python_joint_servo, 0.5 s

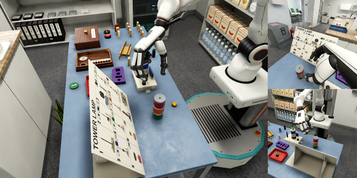R joints 8 7 102 31 55 -46, 648 89 211, -7 47 -88, 99 14 -1, 68, tips 21 22 176, 34 111 178, 8 112 178, -14 57 93, -30 56 84. Torso joints 355. Base. Camera 862 634 710, -16 -68 -71, -97 24 -2
arm.servo_j([0.141, 0.122, 1.786, 0.539, 0.967, -0.799])
arm.gripper.move(0.068)
arm.move_thumb(0.021, 0.022, 0.176)
arm.move_index(0.034, 0.111, 0.178)
arm.move_middle(0.008, 0.112, 0.178)
arm.move_ring(-0.014, 0.057, 0.093)
arm.move_little(-0.030, 0.056, 0.084)
torso.move(0.355)
base.move(0.000, 0.000, 0.000)

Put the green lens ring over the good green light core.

arm.servo_j([0.130, 0.255, 1.952, 0.893, 0.758, -1.094])
arm.move_index(0.034, 0.112, 0.178)
